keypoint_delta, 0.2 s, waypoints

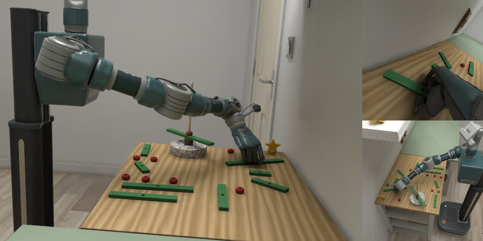R 286 408 1250, 26 96 7, 31 -2 -95, 22, tips 17 21 107, 16 73 108, 6 43 74, -10 40 66, -22 39 59. Base. Camera 409, 1 21 98, 100 -5 0

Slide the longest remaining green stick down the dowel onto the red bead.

R499505500502499494499499506t500505500i500495500m500500500r500500500l501500499 B500500500
